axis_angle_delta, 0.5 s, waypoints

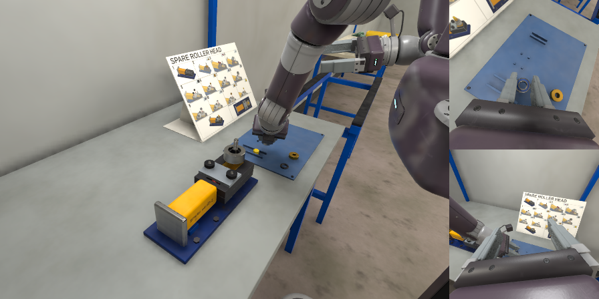R 325 -225 317, 94 26 -21, 31 -92 25, 94. L 427 -174 61, 27 -64 -72, -92 -39 0, 31. Base. Camera 175 482 448, 45 -71 -54, -83 -56 6

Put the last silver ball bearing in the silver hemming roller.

right position: 0.0 0.1 0.0; rotation: -0.95 0.22 -0.23 0.1
left position: 0.5 16.1 10.8; rotation: 0.00 0.01 1.00 15.5; gripper: 2.1
base: 0.0 0.0 0.0
